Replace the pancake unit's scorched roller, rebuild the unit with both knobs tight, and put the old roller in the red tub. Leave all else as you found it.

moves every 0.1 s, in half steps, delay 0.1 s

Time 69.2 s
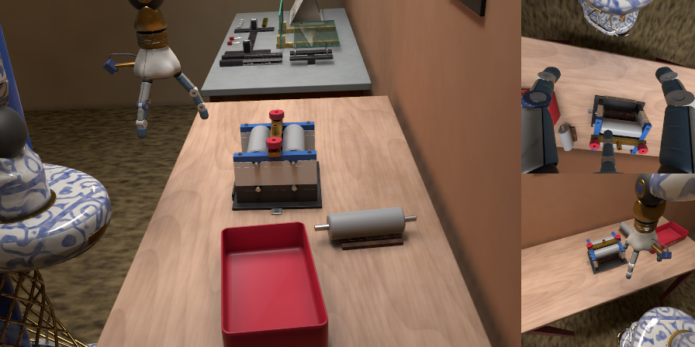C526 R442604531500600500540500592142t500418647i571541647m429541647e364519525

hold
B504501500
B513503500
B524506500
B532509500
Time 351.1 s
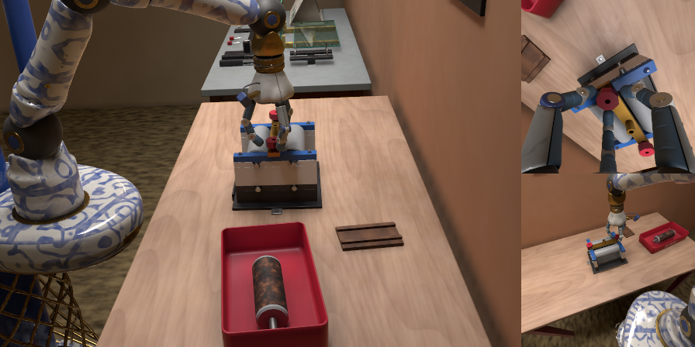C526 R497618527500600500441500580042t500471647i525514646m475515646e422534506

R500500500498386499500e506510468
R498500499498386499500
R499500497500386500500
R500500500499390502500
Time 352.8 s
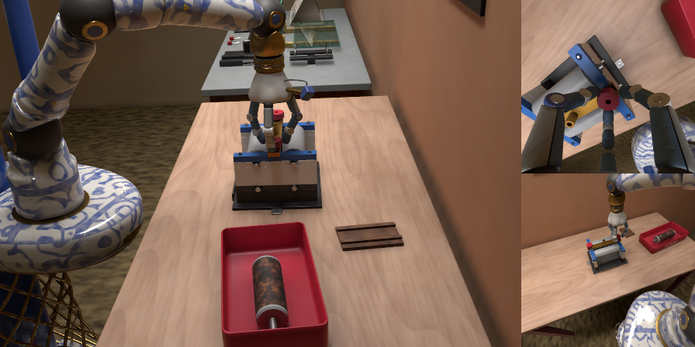C526 R497618527500600500406500466033t500476647i522513646m478513646e426542490

R500500500500516500500t500503500i496498500m503498500
R500500500500530500500t500502499i499499500m500499500
R498500499500546500500t500514493i483490491m516490491
R500500500500574500500t500527485i469482479m530482479
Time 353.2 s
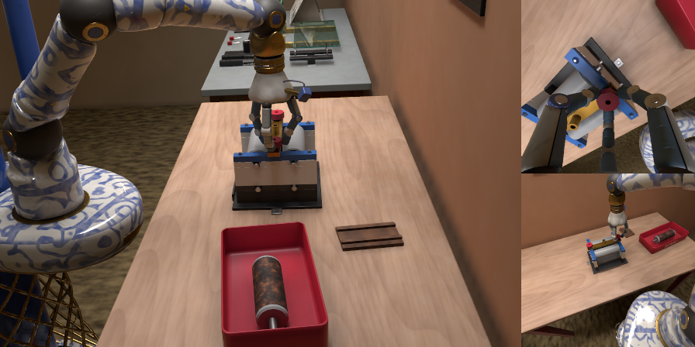C526 R497618527500600500402500482030t500478647i520512647m480512647e425540492

R500500500501598498500t500534478i462478468m538477468
R500498500501608498500t500533479m536477470
R500496500500612500500
R500496500500612500500i464478470
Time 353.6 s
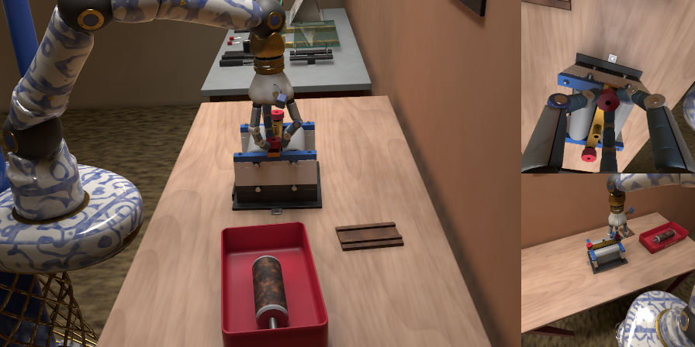C526 R497619527500600500413500549025t500480646i518511645m483512645e424537498

R499496502501612498500t500532480
R497496501501612498500
R500496500500612500500
R500496500500610500500
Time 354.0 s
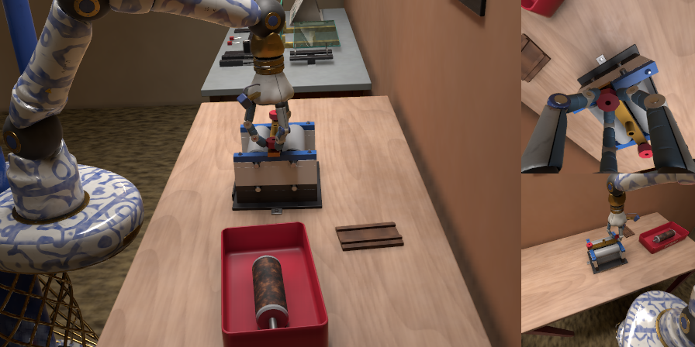C526 R497619527500600500476500597025t500480646i518511645m483512645e422534504

R500496500500612500500
R498496499501612498500
R498496499501612498500m534476470
R499496502501612498500
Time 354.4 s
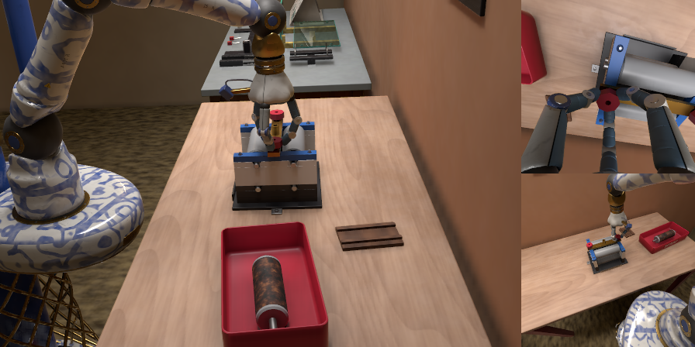C526 R497619527500600500553500585025t500480646i518511645m483512645e421532509

R500496500500614500500
R500496500500612500500
R498496499501612498500
R498496499501612498500
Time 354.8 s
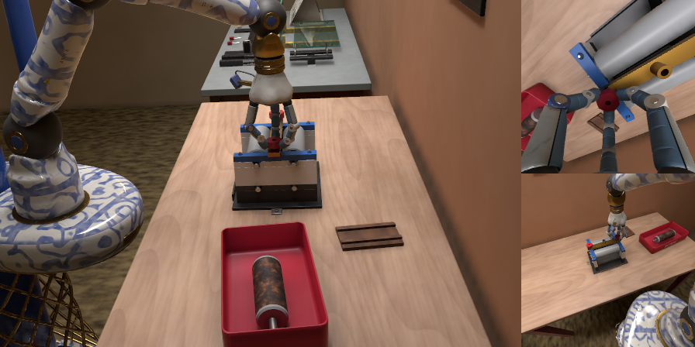C526 R498619527500600500598501519025t500480646i518511645m483512645e421531513

R497496501500612500500
R500496500500612500500
R499496502501612498500
R497494501501612498500m534475470
